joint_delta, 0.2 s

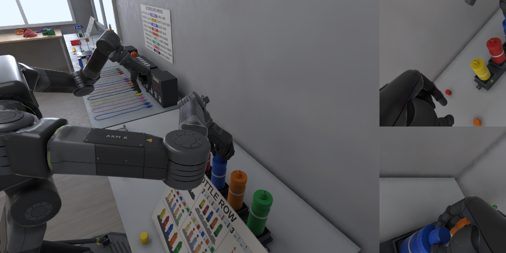R joints 78 39 -89 92 46 -98 111, 538 -273 203, 0 -1 -100, 51 -86 1, 21, tips 15 27 124, 24 63 125, 6 64 125, -10 42 56, -22 42 51. L joints 57 30 -36 118 51 -103 31, 452 117 351, 0 0 -100, -91 42 0, 8, tips 15 -30 125, 15 -63 126, 6 -43 75, -10 -40 66, -22 -39 59. Torso joints 389. Base. Camera 82 -684 732, 51 66 -56, 79 -62 -1

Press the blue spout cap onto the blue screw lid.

R493498498494495507501485t504527490i498486496m500487494r500500500l500500500 L500499499498500501499500t500500500i501500500m500500499r500500500l500500500 B500500500
